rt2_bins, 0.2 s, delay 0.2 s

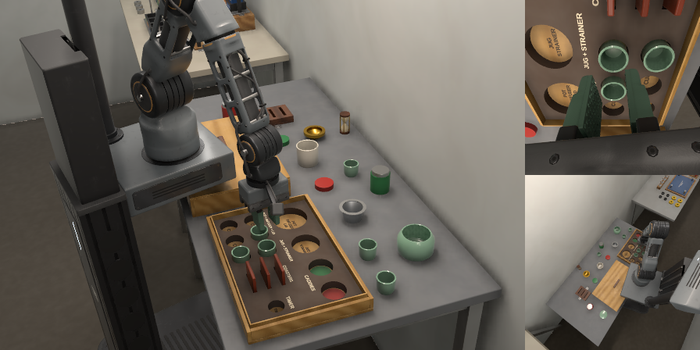R 135 -329 930, 0 -1 -100, -100 7 0, 26. Base. Camera -351 -1250 1725, 39 74 -55, 86 -51 -7

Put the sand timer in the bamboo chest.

0 159 151 128 124 128 149 129 128 128 128
